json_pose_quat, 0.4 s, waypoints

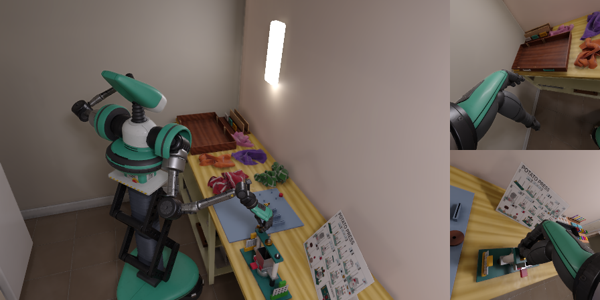R 20 -690 1043, 0 -3 -100, 33 -94 2, 0, tips 15 43 122, 22 49 125, 2 54 127, -13 46 122, -27 49 109. L 395 313 1250, 0 0 -100, -100 0 0, 96, tips 15 12 123, 21 -106 124, 4 -106 125, -13 -107 122, -28 -104 102. Base. Camera -959 -1011 2044, 75 41 -52, 50 -86 4
{"right": {"position": [0.020, -0.690, 1.043], "rotation": [0.013, 0.985, 0.170, -0.001], "gripper": 0.000, "thumb": [0.015, 0.043, 0.122], "index": [0.022, 0.049, 0.125], "middle": [0.002, 0.054, 0.127], "ring": [-0.013, 0.046, 0.122], "little": [-0.027, 0.049, 0.109]}, "left": {"position": [0.395, 0.313, 1.250], "rotation": [0.001, 0.707, -0.707, 0.000], "gripper": 0.096, "thumb": [0.015, 0.012, 0.123], "index": [0.021, -0.106, 0.124], "middle": [0.004, -0.106, 0.125], "ring": [-0.013, -0.107, 0.122], "little": [-0.028, -0.104, 0.102]}, "base": [0.000, 0.000, 0.000]}

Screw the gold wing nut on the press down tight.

{"right": {"position": [0.018, -0.691, 1.039], "rotation": [0.009, 1.000, 0.005, -0.001], "thumb": [0.018, 0.062, 0.113], "index": [0.019, 0.032, 0.117], "middle": [0.005, 0.041, 0.121], "ring": [-0.013, 0.048, 0.122], "little": [-0.028, 0.050, 0.109]}, "left": {"position": [0.394, 0.314, 1.250], "rotation": [0.001, 0.707, -0.707, 0.001]}}
